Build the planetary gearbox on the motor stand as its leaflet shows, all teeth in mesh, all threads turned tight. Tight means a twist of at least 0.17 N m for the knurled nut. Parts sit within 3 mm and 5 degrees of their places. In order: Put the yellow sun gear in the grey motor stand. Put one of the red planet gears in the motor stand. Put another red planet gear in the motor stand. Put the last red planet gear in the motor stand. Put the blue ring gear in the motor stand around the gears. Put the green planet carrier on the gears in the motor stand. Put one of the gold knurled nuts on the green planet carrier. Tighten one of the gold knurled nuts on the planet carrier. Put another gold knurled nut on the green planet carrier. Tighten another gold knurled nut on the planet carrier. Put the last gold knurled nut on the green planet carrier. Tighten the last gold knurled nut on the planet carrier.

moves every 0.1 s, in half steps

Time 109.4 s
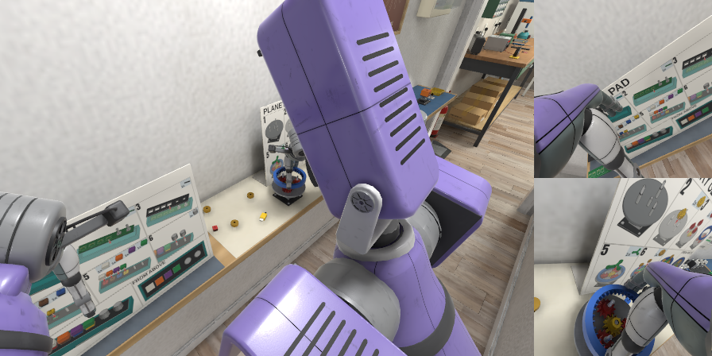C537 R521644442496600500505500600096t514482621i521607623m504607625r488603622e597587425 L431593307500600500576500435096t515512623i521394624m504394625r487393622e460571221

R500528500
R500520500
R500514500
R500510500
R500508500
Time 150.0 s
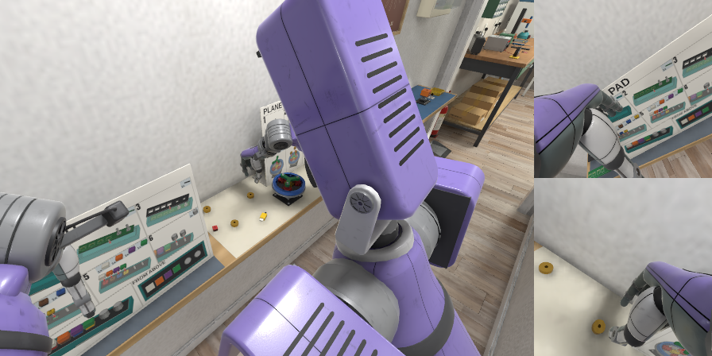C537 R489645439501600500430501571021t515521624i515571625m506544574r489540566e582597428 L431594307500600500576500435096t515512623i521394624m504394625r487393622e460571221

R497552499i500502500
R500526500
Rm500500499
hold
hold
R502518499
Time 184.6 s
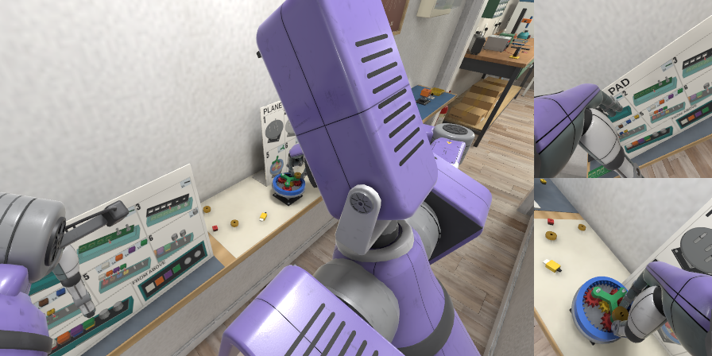C537 R530642443501600500411501545009t515530624i515565625m506544563r490542556e623592411 L431593307500600500576500435096t515512623i521394624m504394625r487393622e460570221

R500500500500590500500
R500500500500596500500
R500500500500602500500
R501500502500606500500e426466545 Le500500500
R501500502500610500500
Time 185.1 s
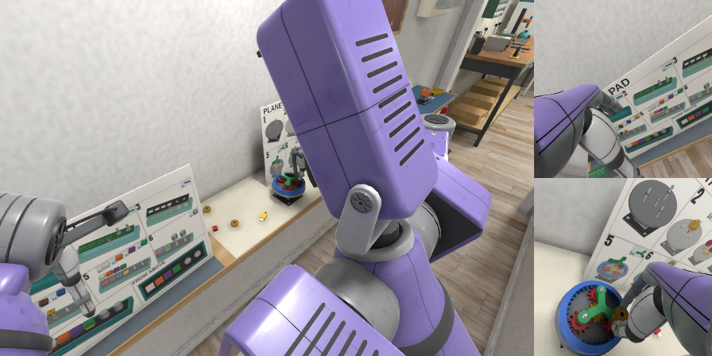C537 R530642444499600499482501598010t515530624i515564625m506544563r490542556e613588418 L431593307499600500576500435096t515512623i521394624m504394625r487393622e460570221

R503500501502610499500
R500500500501608497500e392466538
R500500500499608498500
R500500500499610498500e406484522
R502500499499610498500e415484513
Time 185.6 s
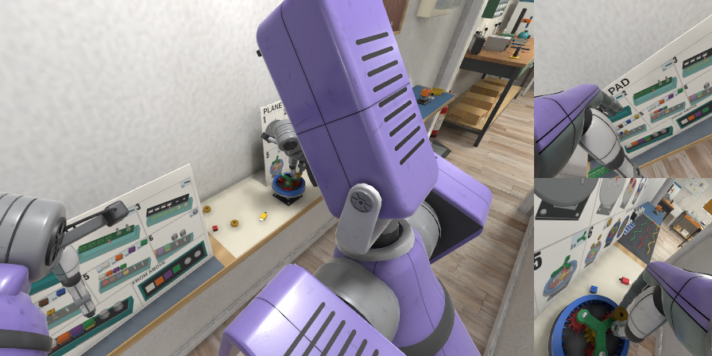C537 R530643444499600500573501568010t515529624i515564625m506544563r490542556e587580427 L431594307500600500576500435096t515512623i521394624m504394625r487393622e460570221

R502500499499602498500e428476504 Le500502500
R500500500501564497500
R500498500502522499500
R502498499500504500500
hold
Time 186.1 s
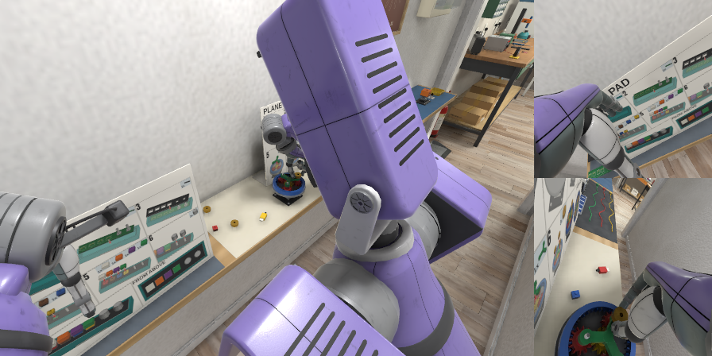C537 R530642444500600500594500534010t515529624i515564625m506544563r490542556e577577428 L431593307500600500576500435096t515512623i521394624m504394625r487393622e460570221

hold
R500500500500494500500t502511497i501490497m500501500r500501500
R502500499500484500500t501504499i501497499m500501500r500501500
R502500499501470502500t500499500i500501500m500499500r500499500
R500500500500452500500t499499500i500501500m500499500r500499500e530490497
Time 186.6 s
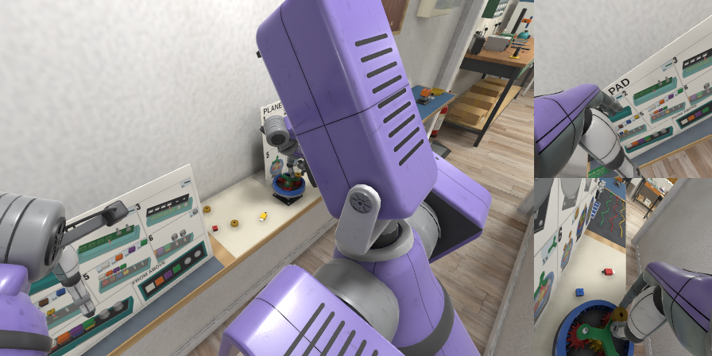C537 R530643444500600500587500549012t515527624i515565625m506544563r490542556e579578428 L431593307500600500576500435096t515512623i521394624m504394625r487393622e460570221

R500500500500426500500t499498500i500502500
R500500500500400500500t499498500i500502500
R502500499500390500500t500497500i500503500
R500500500499388503500m500500502r500500502
R500500500499386503500i500502500m500500506r500499505
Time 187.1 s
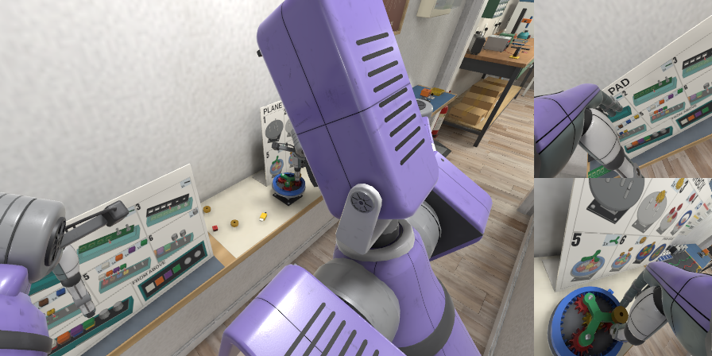C537 R530643443500600499510501599017t515525624i515568625m506544564r490542557e599581424 L431593307500600500576500435096t515512623i521394624m504394625r487393622e460570221

R500500500501386502500m500499508r500499505
R500498500501390502500i500501500m500499507r500499506
R500498500501394502500m500500505r500499505
R501500502499398503500r500499504
R502498504499404503500m500500502
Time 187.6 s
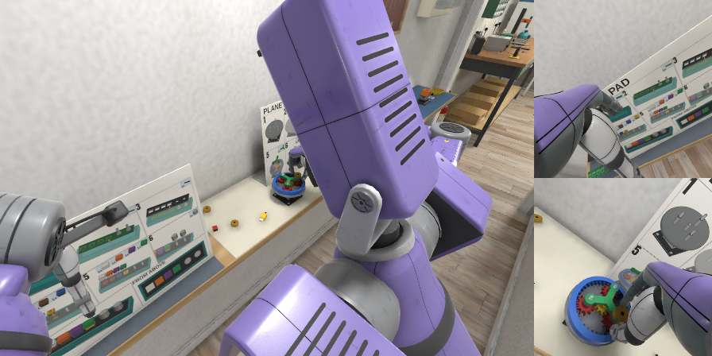C537 R530643443502600500423501563017t515524624i515570625m507543573r490540565e621592413 L431593307500600500576500435096t515512623i521394624m504394625r487393622e460570221

R502498504499408503500m500500502r500500501
R499500503499410503500
R499500503499410503500
R499498503498406501500
R500498500498402501500
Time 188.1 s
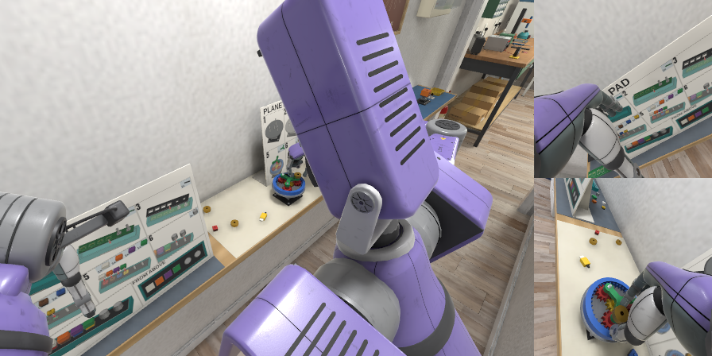C537 R530642444501600500401501484017t515524624i515570625m507543574r490540566e619590414 L431593307500600500576500435096t515512623i521394624m504394625r487393622e460570221

R498500501500398500500e431468541 Le500500500
R498500501500392500500
R499498503500388500500
R500502500500384500500e392474540
R500500500500414500500
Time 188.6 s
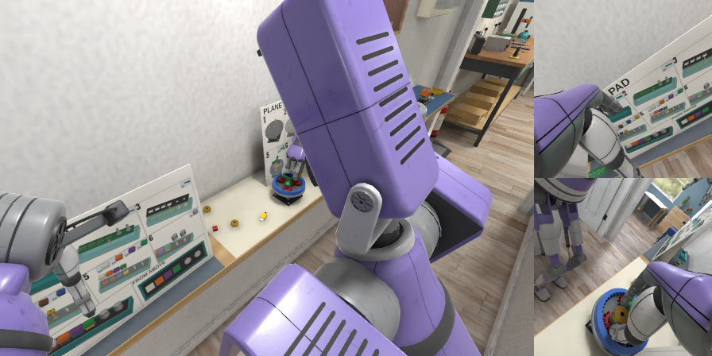C537 R530642444499600500461500408017t515524624i515570625m507543574r490540566e596583425 L431593307499600500576500435096t515512623i521394624m504394625r487393622e460570221

R500498500499462498500
R502500499
hold
hold
Rt500505500i500495500
hold
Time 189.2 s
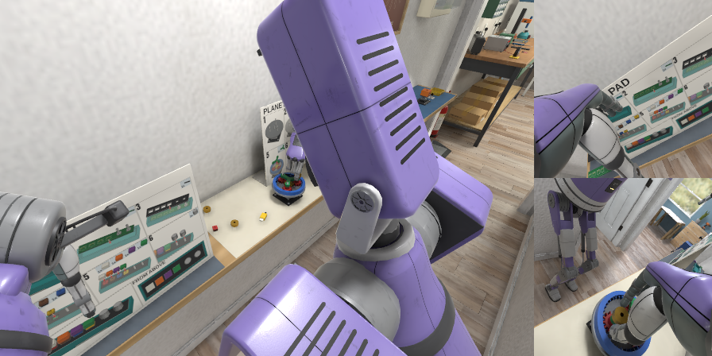C537 R530642444500600500468499405016t515525624i515569625m507543574r490540566e592582426 L431593307500600500576500435096t515512623i521394624m504394625r487393622e460570221

R500500500
Rt500504500i500495500
Rt500502499i500497499
Rt501506498i501493498m500501498r500500498
Rt501509497i502490497m500500497r500500497
Rm500500497
R500500500500528500500t500509498m500500497r500500497
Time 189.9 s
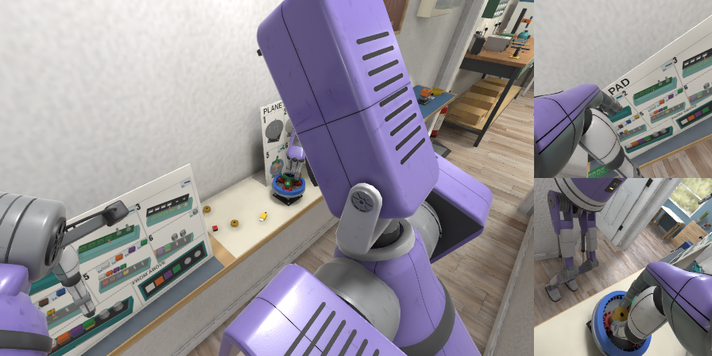C537 R530642444500600500468500405010t515529624i516565625m507543572r490540563e591582426 L431593307500600500576500435096t515512623i521394624m504394625r487393622e460570221

R500500500502570499500i501490497m500500497r500500497
R500500500502600499500t501510498m500500497
R500500500500608500500t502511497i501489497m500500497r500500497
R500500500499608503500t503513496i501487496m500500497
R500500500501606502500m500500497r500501497
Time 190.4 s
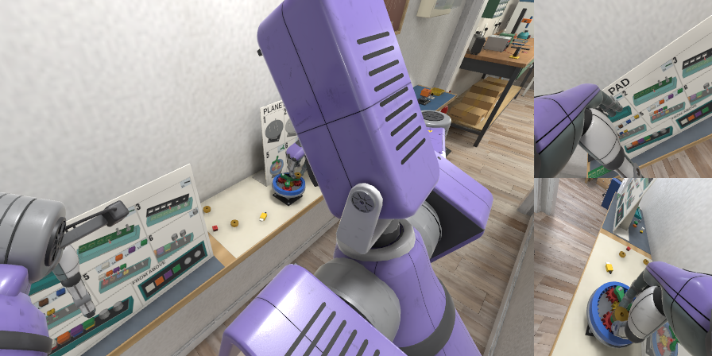C537 R530643443501600500408501460009t514530624i516565625m507544567r490540559e613587418 L431593307500600500576500435096t515512623i521394624m504394625r487393622e460570221

R500500500501600502500t503512497m500500497
R500500500501596502500m500500497e545526464
R500500500501594502500m500501498r500501499
R500500500500592500500
R500500500500590500500
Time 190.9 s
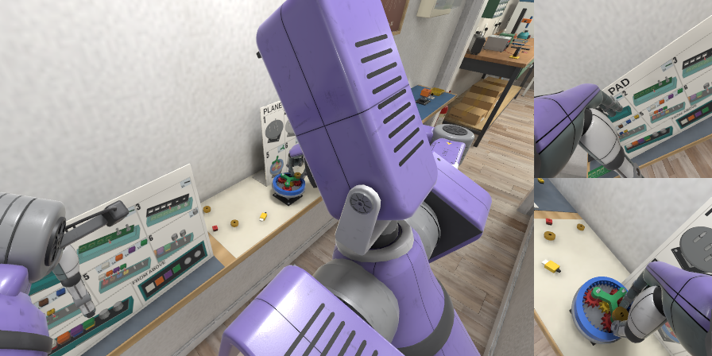C537 R530643443501600500411501546010t515530624i515565625m507544563r490542556e623592411 L431593307500600500576500435096t515512623i521394624m504394625r487393622e460571221

R502500499500594500500m500501499r500501499
R502500499500600500500
R500500500500604500500e434466543 Le500500500
R500500500500608500500
R503500501501610497500
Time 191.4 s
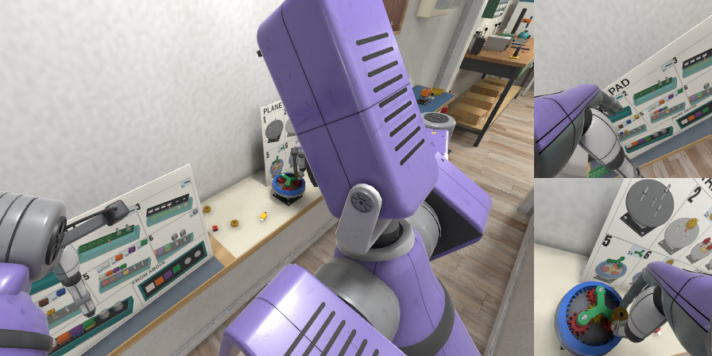C537 R530642443498600499484500599010t515530624i515565625m507545562r490543556e610586420 L431593307499600500576500435096t515512623i521394624m504394625r487393622e460570221

R502502499500608496500e386454541
R500500500500610496500
R502500499499608498500t500511497i502488497
R502500499499610498500t500513496i502487496e413488514
R502500499499610498500
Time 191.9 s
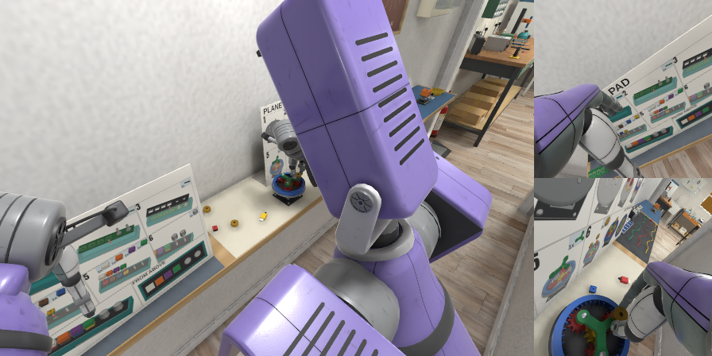C537 R530643444499600500575501566010t515529624i515564625m507545562r490543556e584579427 L431593307500600500576500435096t515512623i521394624m504394625r487393622e460570221

R501500497501580497500e449494505
R501500497499536498500
hold
hold
Ri502489497
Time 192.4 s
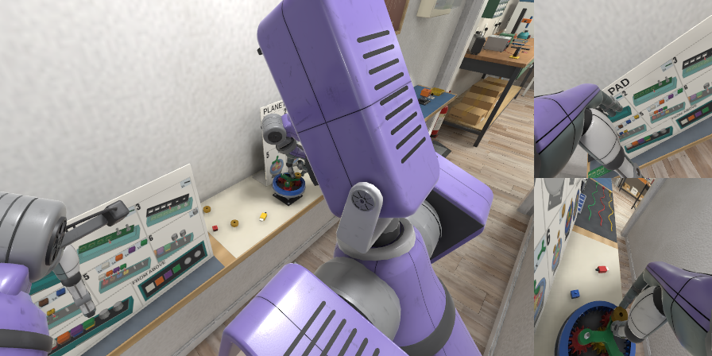C537 R530643443500600500594500534010t515529624i515564625m507545562r490543556e577578428 L431594307500600500576500435096t515512623i521394624m504394625r487393622e460570221

R502500499500492500500t501506499i501495499
R502500499500484500500t500499500i499500500
R502500499501468502500i500501500
R500500500501450502500t499499500i500502500e527494496
R500500500500426500500t499498500i500502500
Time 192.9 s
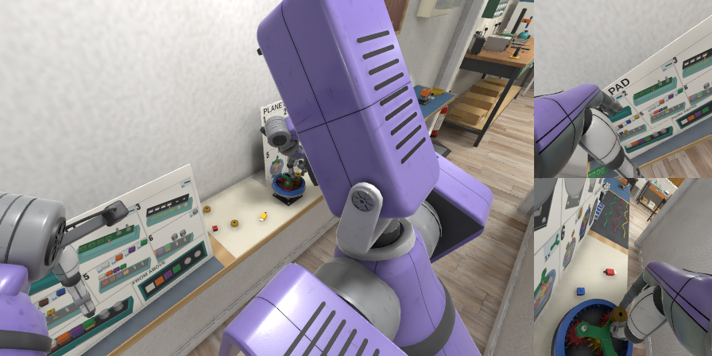C537 R530643443500600500584500554013t516527624i515566625m507545562r490543556e581578428 L431593307500600500576500435096t515512623i521394624m504394625r487393622e460570221

R500500500500404500500i500502500
R500500500501396502500t500498500e586514484
R500500500501392502500t500498500i500501500m500499505r500498504
R499500498500390500500i500502500m500499506r500499505
R500500500500392500500m499500506r500499505
